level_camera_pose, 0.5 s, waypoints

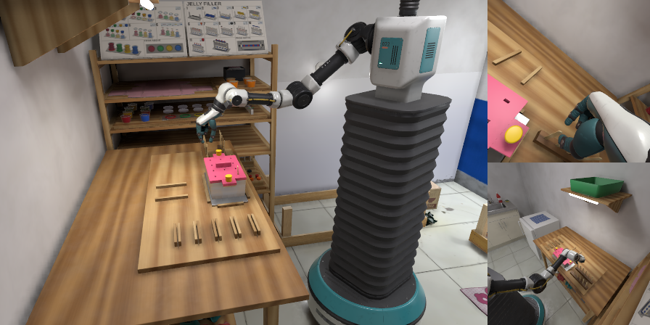R -167 481 1373, 0 100 0, -98 0 -21, 8, tips 15 30 124, 15 64 126, 6 43 74, -10 40 66, -22 39 60. Base. Camera 630, -1 39 92, 100 2 0
R458620593500600500402500479008t500500500i500500500m500500500r500500500l500500500 B500500500

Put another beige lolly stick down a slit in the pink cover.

R458625593500600500402500479000t500505500i501493500
